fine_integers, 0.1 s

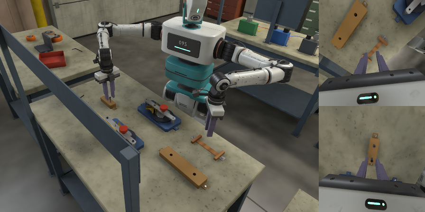R 470 -262 68, 0 0 -100, -98 21 0, 28. L 449 339 127, 0 0 -100, -80 -61 0, 32. Base. Camera 1233 588 862, -66 -44 -61, -58 82 3
46975,-26169,6804,-19743,24428,35,2794,44945,33900,12741,-28147,13942,0,3193,0,0,0

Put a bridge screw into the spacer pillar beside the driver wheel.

46983,-26161,6816,-19662,24497,37,0,44937,33898,12734,-28147,13941,0,3154,-1,4,1
